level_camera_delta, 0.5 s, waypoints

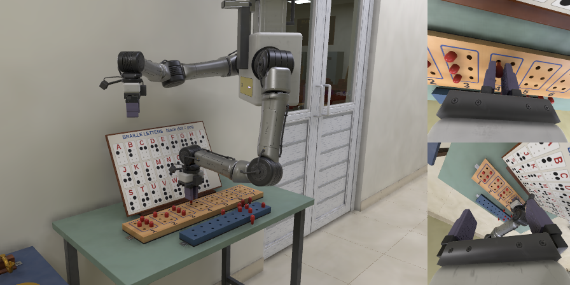R -284 184 1293, 0 100 0, -15 0 99, 94. L -88 543 1408, 0 100 0, 73 0 69, 14. Base. Camera 581, 0 22 98, 100 -1 0

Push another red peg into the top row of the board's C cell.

R500500500 L501513499500500500486 B500500500
